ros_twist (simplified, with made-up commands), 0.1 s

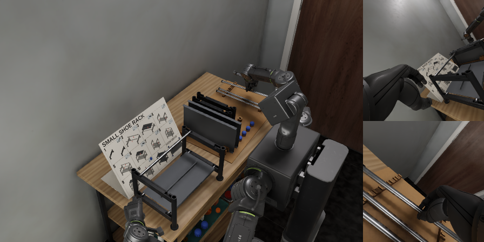R 517 -667 79, 7 7 -100, 5 -100 -7, 8, tips 10 32 105, 16 52 106, 2 52 105, -8 34 56, -18 33 50. L 373 434 271, 28 -47 -84, -68 52 -52, 31, tips 9 -18 104, 17 -61 105, 3 -62 105, -8 -34 56, -17 -33 50. Base. Camera -205 983 1407, 44 -60 -67, -81 -59 0

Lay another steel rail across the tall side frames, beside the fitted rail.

right_twist: {linear: {x: 0.000, y: 0.000, z: 0.000}, angular: {x: 0.00, y: 0.00, z: 0.00}}
right_gripper: {position: 0.000}
right_thumb: {thumb_x: 0.000, thumb_y: 0.000, thumb_z: 0.000}
right_index: {index_x: 0.000, index_y: 0.000, index_z: 0.000}
right_middle: {middle_x: 0.000, middle_y: 0.000, middle_z: 0.000}
right_ring: {ring_x: 0.000, ring_y: 0.000, ring_z: 0.000}
right_little: {little_x: 0.000, little_y: 0.000, little_z: 0.000}
left_twist: {linear: {x: 0.000, y: 0.000, z: 0.000}, angular: {x: 0.00, y: 0.00, z: 0.00}}
left_gripper: {position: 0.031}
left_thumb: {thumb_x: 0.000, thumb_y: 0.000, thumb_z: 0.000}
left_index: {index_x: 0.000, index_y: 0.000, index_z: 0.000}
left_middle: {middle_x: 0.000, middle_y: 0.000, middle_z: 0.000}
left_ring: {ring_x: 0.000, ring_y: 0.000, ring_z: 0.000}
left_little: {little_x: 0.000, little_y: 0.000, little_z: 0.000}
cmd_vel: {linear: {x: 0.000, y: 0.000}, angular: {z: 0.00}}
